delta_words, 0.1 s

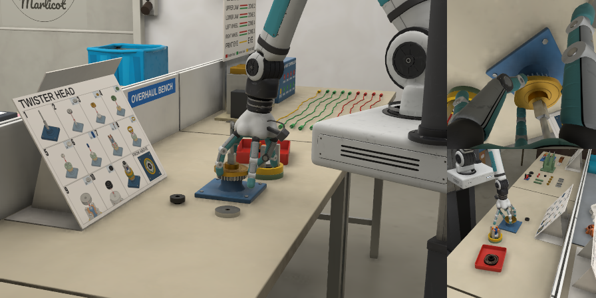R 68 430 1528, -11 99 4, -94 -12 33, 86, tips 0 1 144, 95 -31 143, 45 61 147, -45 62 147, -96 -32 142. Camera 490, 0 24 97, 100 -1 0

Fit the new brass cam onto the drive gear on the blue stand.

R left 1 down 3 tipaway 0 close 15t501509494i505498496m482487501r519486501l500500500
